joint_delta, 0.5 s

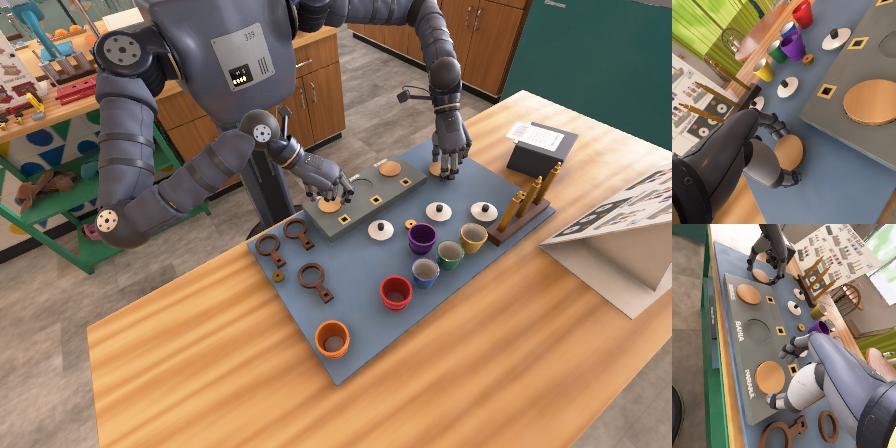R joints 53 34 -66 127 43 -78 36, 425 -18 71, 1 0 -100, 71 70 1, 57, tips 15 9 124, 24 81 125, 6 81 125, -10 43 56, -22 41 51. L joints 50 70 -65 112 65 -46 14, 508 283 27, 1 0 -100, -87 50 -1, 56, tips 15 -8 125, 24 -80 126, 6 -80 126, -10 -41 65, -21 -39 60. Torso joints 699. Base. Camera 860 -269 589, -54 32 -78, 61 78 -10

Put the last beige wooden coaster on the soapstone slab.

R594519583397627470446508t500497500i500505500m500505500r500496509l501496507 L498499499498499503500480t501488499i499508499m500508498r500500497l500500497 T501 B500500500
